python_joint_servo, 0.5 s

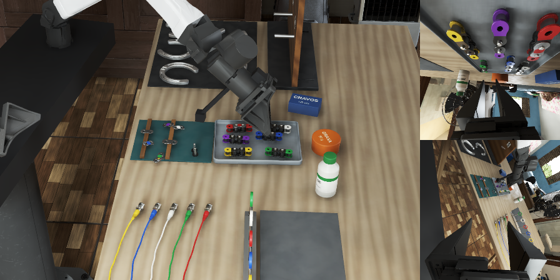R joints -17 -78 164 51 45 98, 218 -191 195, 67 53 -52, 72 -32 61, 75. L joints 23 56 66 8 105 26, 656 73 60, 78 -5 -63, -8 98 -18, 24. Camera 835 -1192 1004, -19 77 -61, 97 24 0
right.servo_j([-0.303, -1.363, 2.864, 0.892, 0.793, 1.703])
right.gripper.move(0.075)
left.servo_j([0.404, 0.976, 1.158, 0.143, 1.832, 0.450])
left.gripper.move(0.024)

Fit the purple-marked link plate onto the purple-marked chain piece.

left.servo_j([0.431, 1.071, 1.047, 0.163, 1.843, 0.452])
